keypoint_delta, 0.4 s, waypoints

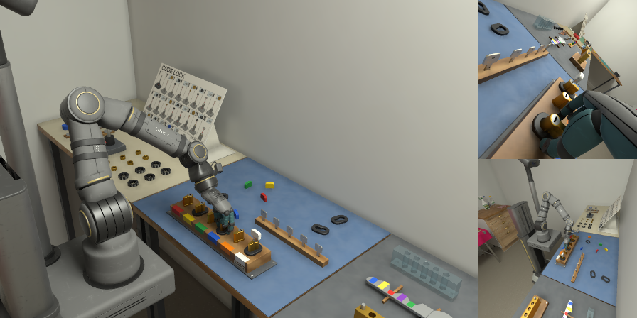R -38 775 1065, 2 100 -1, 64 -2 -77, 16, tips 13 20 104, 13 60 105, 5 37 54. Base. Camera 823, 0 47 88, 100 -1 0

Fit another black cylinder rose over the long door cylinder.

R500501501498500503504500496t500497500i500501500m500500500 B500500500
